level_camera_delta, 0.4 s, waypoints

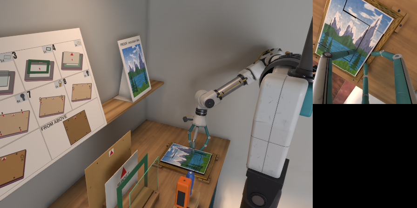R 239 746 1087, -7 99 -15, 41 16 90, 51, tips 0 -39 200, 22 17 198, -23 17 198. Base. Camera 775, 1 40 91, 100 -3 0

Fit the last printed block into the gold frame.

R500499500500500500529t500495500i521508501m484506501 B500500500
